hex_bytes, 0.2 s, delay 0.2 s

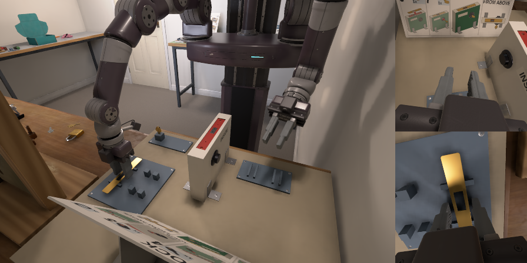R -258 466 465, 0 100 0, -91 0 42, 36. L 189 325 424, -53 57 -63, -76 0 65, 27. Base. Camera 491, -2 56 83, 100 3 0

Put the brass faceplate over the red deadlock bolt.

800800800800800800FF5800800800800800800B5D800800800
